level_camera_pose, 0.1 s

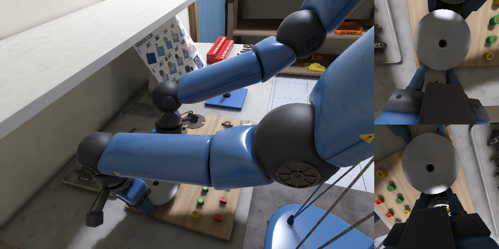R -91 504 433, -9 99 -14, -84 0 55, 50. L -163 504 322, 9 99 13, 84 0 -55, 51. Base. Camera 544, -6 62 78, 100 9 0
R477626358491599486416500555050 L459626331509599513584500445051 B500500500

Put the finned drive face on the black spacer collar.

R476625357490598485416500555050 L460625332510599514584500446050
